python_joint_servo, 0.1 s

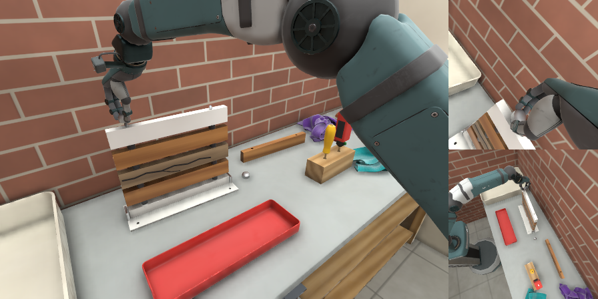R joints -20 40 56 46 0, 731 267 318, 3 1 -100, 94 35 3, 20, tips 15 29 124, 24 64 125, 6 66 125. Torso joints 616. Base. Camera 105 299 527, 79 -39 -48, -46 -89 -3
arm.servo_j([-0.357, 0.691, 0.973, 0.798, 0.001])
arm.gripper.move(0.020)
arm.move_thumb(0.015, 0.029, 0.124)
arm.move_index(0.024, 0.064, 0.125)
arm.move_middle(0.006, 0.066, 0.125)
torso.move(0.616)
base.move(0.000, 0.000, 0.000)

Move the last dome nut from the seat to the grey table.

arm.servo_j([-0.370, 0.692, 0.928, 0.841, 0.001])
arm.gripper.move(0.006)
arm.move_thumb(0.016, 0.039, 0.121)
arm.move_index(0.023, 0.059, 0.124)
arm.move_middle(0.006, 0.062, 0.123)
